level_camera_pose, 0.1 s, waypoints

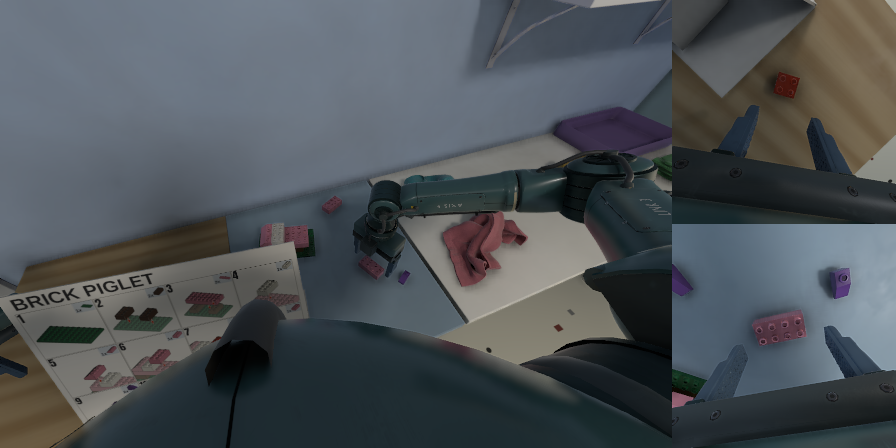R 94 550 344, 0 100 0, 72 0 -70, 88. L -548 519 118, 17 97 -16, -66 0 -75, 55. Base. Head -15 50. Camera 1367, 0 77 64, 100 0 0
R523637336500600500572500430088 L363630280517597484434500425055 B500500500 E500500

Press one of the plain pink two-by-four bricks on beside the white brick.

L368632276519597483432500427055 E501499
